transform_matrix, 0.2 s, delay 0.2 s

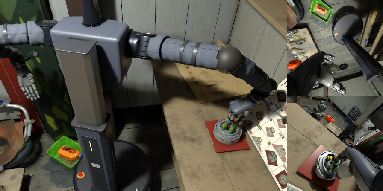R 48 -650 897, 0 -1 -100, -40 92 -1, 1, tips 14 35 124, 17 57 125, 7 44 67, -10 40 59, -21 40 54. L 11 376 912, -63 -77 -9, -1 -11 99, 96, tips 15 12 123, 21 -106 124, 4 -106 125, -13 -107 122, -28 -104 102. Base. Camera -802 -437 1798, 70 19 -69, 25 -97 -1
right matrix: -0.916 -0.402 0.001 0.048 -0.402 0.916 -0.007 -0.650 0.002 -0.007 -1.000 0.897; gripper: 0.001; thumb: 0.014 0.035 0.124; index: 0.017 0.057 0.125; middle: 0.007 0.044 0.067; ring: -0.010 0.040 0.059; little: -0.021 0.040 0.054
left matrix: 0.780 -0.011 -0.626 0.011 -0.623 -0.107 -0.775 0.376 -0.059 0.994 -0.090 0.912; gripper: 0.096; thumb: 0.015 0.012 0.123; index: 0.021 -0.106 0.124; middle: 0.004 -0.106 0.125; ring: -0.013 -0.107 0.122; little: -0.028 -0.104 0.102
base: 0.000 0.000 0.000

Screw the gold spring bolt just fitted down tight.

right matrix: -0.930 0.367 0.001 0.048 0.367 0.930 -0.002 -0.651 -0.002 -0.002 -1.000 0.897; gripper: 0.000; thumb: 0.017 0.045 0.121; index: 0.018 0.047 0.121; middle: 0.007 0.045 0.063; ring: -0.011 0.042 0.056; little: -0.021 0.041 0.052
left matrix: 0.780 -0.010 -0.626 0.011 -0.624 -0.106 -0.775 0.377 -0.059 0.994 -0.090 0.912
